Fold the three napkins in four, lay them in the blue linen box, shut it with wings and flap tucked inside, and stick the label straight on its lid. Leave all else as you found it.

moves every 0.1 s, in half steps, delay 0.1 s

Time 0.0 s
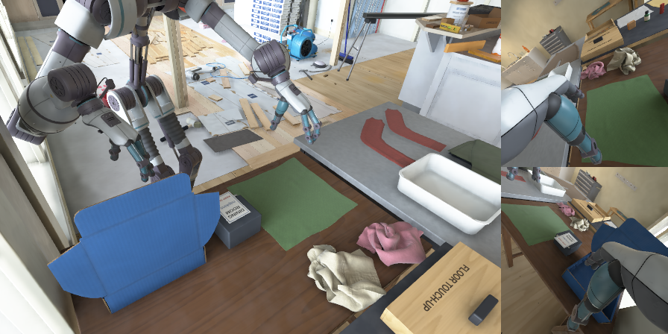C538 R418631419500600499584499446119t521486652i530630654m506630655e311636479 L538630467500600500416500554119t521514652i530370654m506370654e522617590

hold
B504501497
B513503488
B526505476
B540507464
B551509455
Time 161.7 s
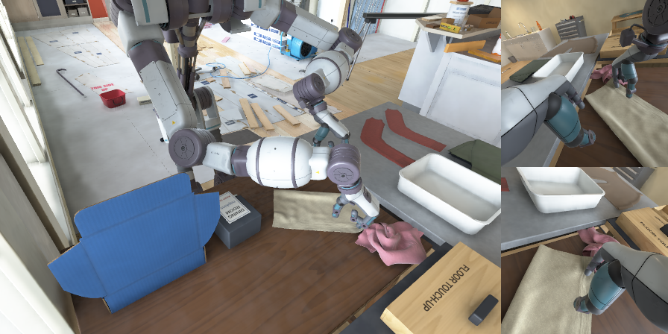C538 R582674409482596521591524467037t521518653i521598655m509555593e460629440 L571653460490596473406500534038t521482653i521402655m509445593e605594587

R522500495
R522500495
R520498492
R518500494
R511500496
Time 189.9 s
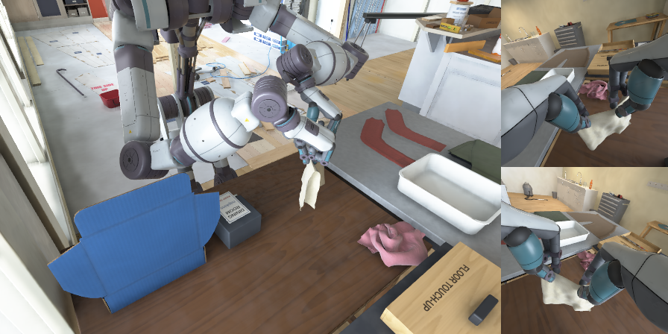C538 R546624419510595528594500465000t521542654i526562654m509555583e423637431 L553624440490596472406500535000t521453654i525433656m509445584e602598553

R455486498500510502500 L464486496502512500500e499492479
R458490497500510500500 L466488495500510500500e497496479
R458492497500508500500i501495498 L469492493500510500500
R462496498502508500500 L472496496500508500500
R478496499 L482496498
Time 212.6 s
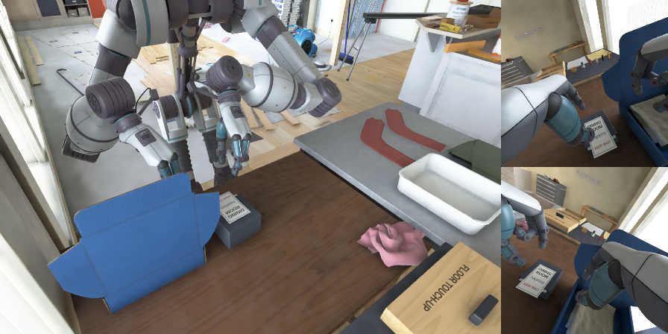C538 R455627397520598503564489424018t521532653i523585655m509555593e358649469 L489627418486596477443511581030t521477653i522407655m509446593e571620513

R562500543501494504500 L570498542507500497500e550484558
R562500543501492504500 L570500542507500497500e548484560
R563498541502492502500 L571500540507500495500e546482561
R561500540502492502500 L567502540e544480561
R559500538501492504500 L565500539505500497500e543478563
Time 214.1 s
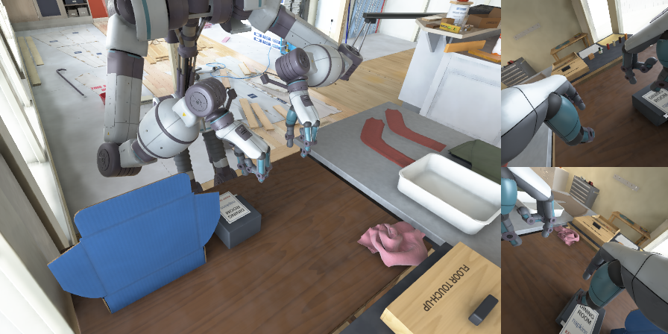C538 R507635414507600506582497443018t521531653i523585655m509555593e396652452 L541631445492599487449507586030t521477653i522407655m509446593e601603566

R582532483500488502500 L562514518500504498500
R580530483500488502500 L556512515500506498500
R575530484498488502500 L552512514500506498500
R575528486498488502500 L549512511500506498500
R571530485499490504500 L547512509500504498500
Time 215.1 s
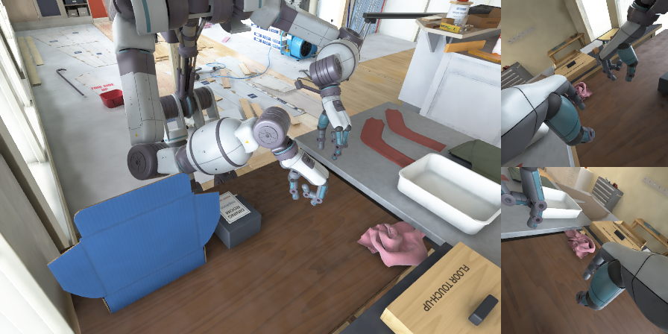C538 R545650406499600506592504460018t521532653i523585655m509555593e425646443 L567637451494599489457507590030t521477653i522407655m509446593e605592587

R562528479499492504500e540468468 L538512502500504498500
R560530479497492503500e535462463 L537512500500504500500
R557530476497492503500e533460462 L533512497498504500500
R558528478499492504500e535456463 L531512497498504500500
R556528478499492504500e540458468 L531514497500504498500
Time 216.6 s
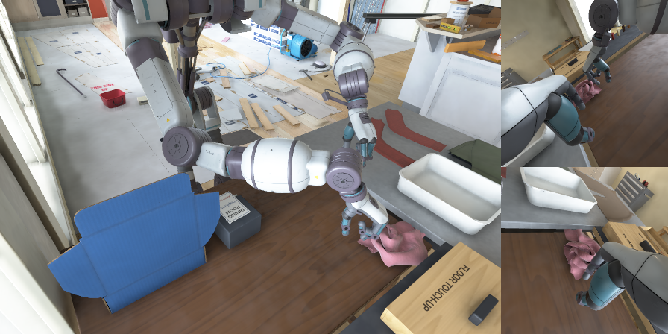C538 R580668391486599503596514478018t521531653i523585655m509555593e457624432 L587645448494599488466509593030t521477653i522407655m509446593e606588592

R504506501
R505512503
R507520504
R507522506
R507524504
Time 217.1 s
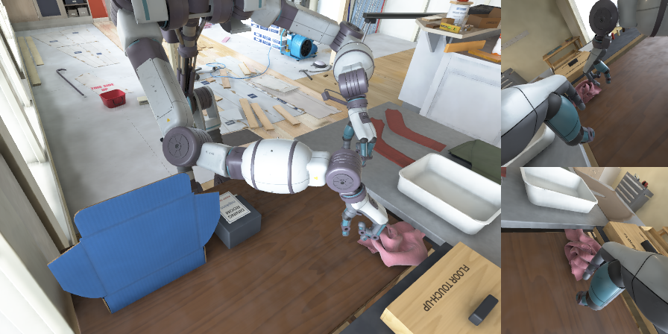C538 R581670391487599503597514478018t521531653i523585655m509555593e458625433 L587645448494599488466509593030t521477653i522407655m509446593e606588592

R508524502
R504522499
R504516501
hold
hold
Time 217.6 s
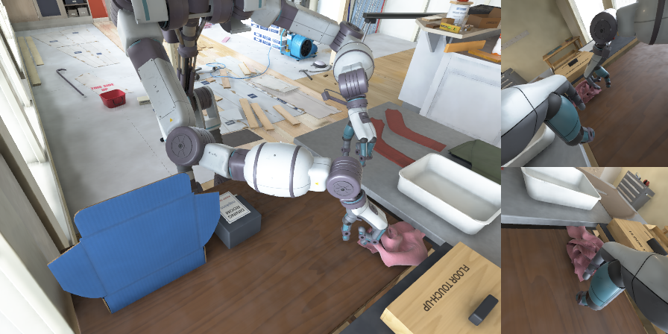C538 R583676392487599503597514478018t521531653i523585655m509555593e459625435 L587645448494599488466509593030t521477653i522407655m509446593e606588592

hold
Ri500501500
hold
hold
R500504500
hold
Ri499502500
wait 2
R496502499
R492502500
R486504499
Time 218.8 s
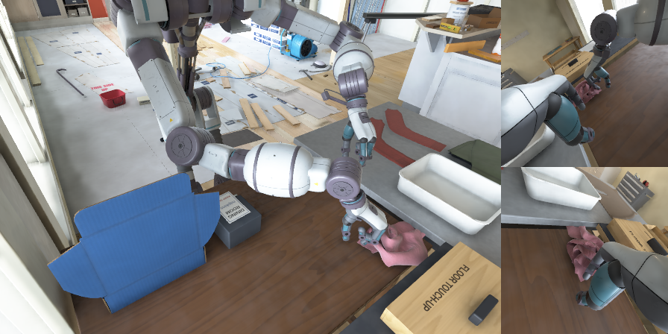C538 R583676392487599503597513478018t521531653i523585654m509555593e459626435 L587645448494599488466509593030t521477653i522407655m509446593e606588592

R482504500i500501501
R478504499
R473504500i500499500
R469506501
R467506501502502502500i500497500
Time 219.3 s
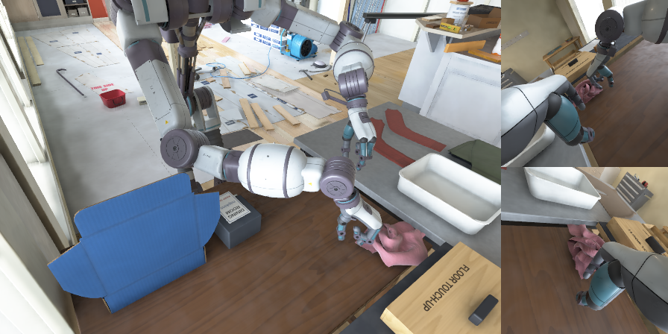C538 R579675392488599503597513478019t521531653i522588655m509555593e454628434 L587645448494599488466509593030t521477653i522407655m509446593e606588592

R465504500i500498500
R465504500i500497500
R465504500
R467504501
R471504502
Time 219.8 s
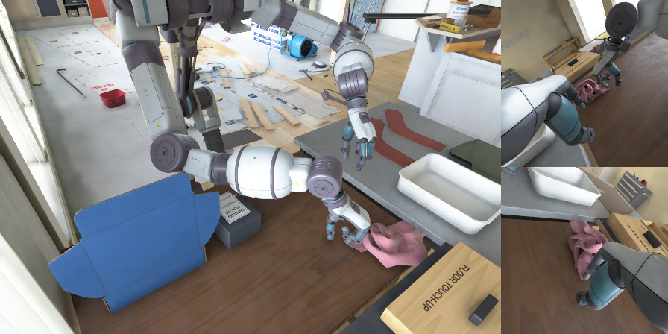C538 R571676392487599503596513477018t521531653i522585655m509555593e447631434 L587645448494599488466509593030t521477653i522407655m509446593e606588592

R475504501i500499499
R480504500
R484504500
R488502499
R492502500
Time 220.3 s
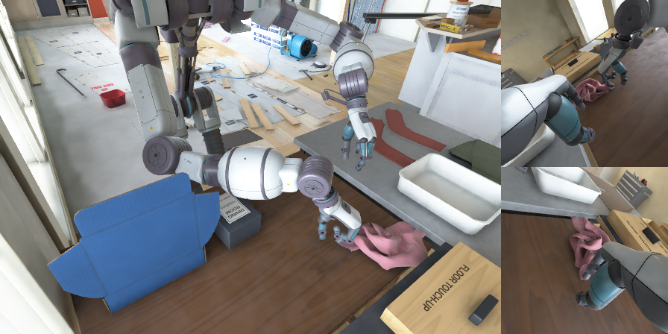C538 R565676393487599503596513477017t521531653i523584654m509555593e441634433 L587645448494599488466509593030t521477653i522407655m509446593e606588592

Ri500501500
hold
hold
R500492500i499501501
R502482498
R506474499498502498500
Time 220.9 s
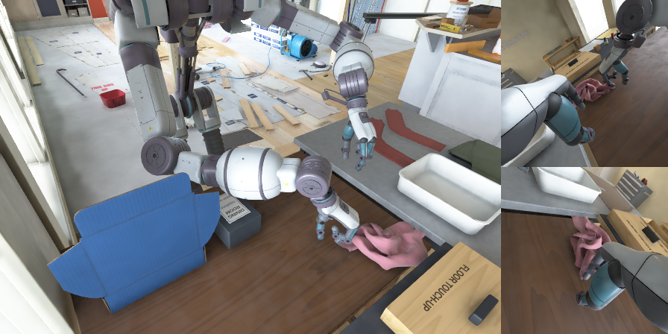C538 R564676393487599503596514477018t521531653i523585654m509555593e440634433 L587645448494599488466509593030t521477653i522407655m509446593e606588592

R509476498499506496500
R512484501498514491500i500499500
R518488500496520489500
R520496504496518489500
R518496502496514491500
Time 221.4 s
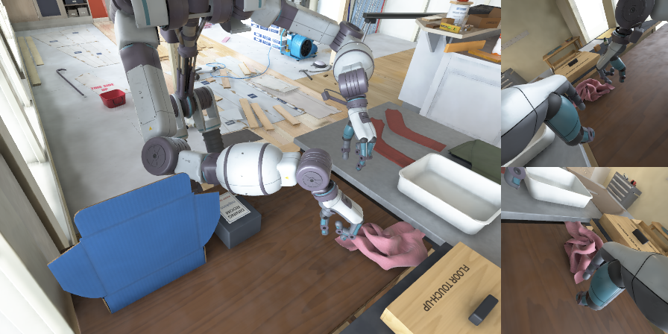C538 R567671392492600503595508469018t521531653i522585655m509555593e440635434 L587645448494599488466509593030t521477653i522407655m509446593e606588592

R512498503
hold
hold
hold
hold
R502502498500506500500t500502500i500497500
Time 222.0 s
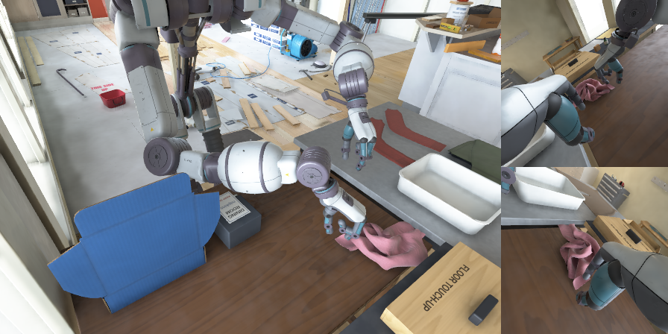C538 R569670393496600501593504463018t521531653i522585655m509555593e441636436 L587645448494599488466509593030t521477653i522407655m509446593e606588592

R505502497498514498500t501503499i501496499
R507506495498522498500t501507499i501492498m500500497
R508508494498526498500t501500500i500499500m499500500
R510512494498530498500t500500501m500500501
R510514494497532497500
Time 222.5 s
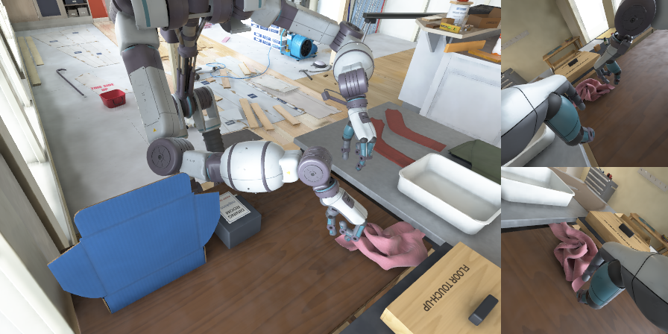C538 R571671392498600501586502449011t522535653i523580654m508554592e442638439 L587645448494599488466509593030t521477653i522407655m509446593e606588592

R511518496497528497500
R509520496498522498500
R508522500498516500500
R506518499498510500500
hold
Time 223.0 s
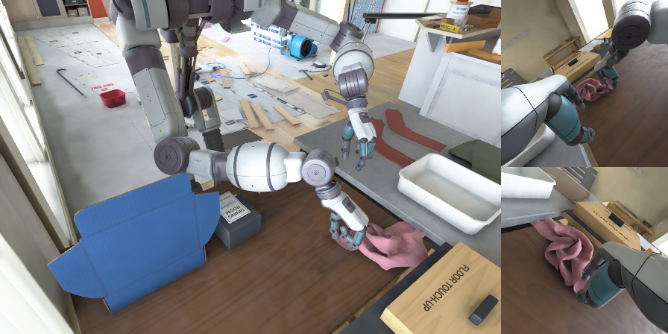C538 R573676391500600500574500433013t522534654i523582655m509554593e446641444 L587645448494599488466509593030t521477653i522407655m509446593e606588592

R500504498500502500500
Ri500501500
hold
Ri500502500
hold
R500506500
hold
R500506500
R500508500i499503501
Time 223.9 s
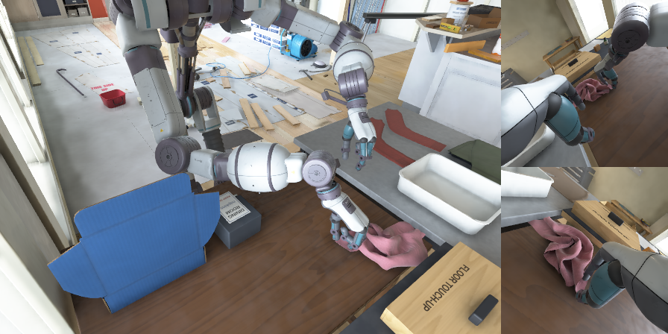C538 R574676390501600500573499431013t522534654i523581654m509555593e446641445 L587645448494599488466509593030t521477653i522407655m509446593e606588592

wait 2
R498508500
hold
Ri499504501
Ri499504500
Rt500503499i500500501
Rt500506499i501496500
Rt500506500
Ri501494500
Rt500503500
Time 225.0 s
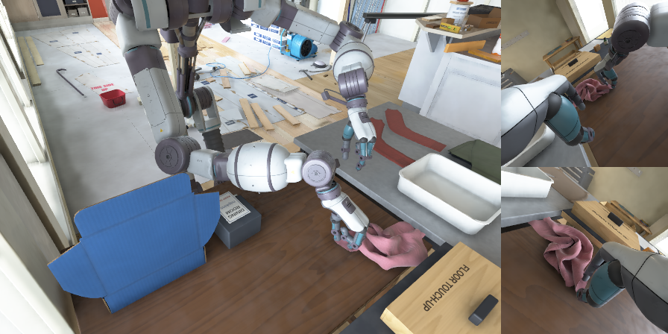C538 R574676390501600500573499431007t522539653i524579655m509555593e446641445 L587645448494599488466509593030t521477653i522407655m509446593e606588592

Rt499504500i500494500
R498508502t500505500i501494500
Ri501494500
Rt500505500i501493500
Rt500505500i501493500
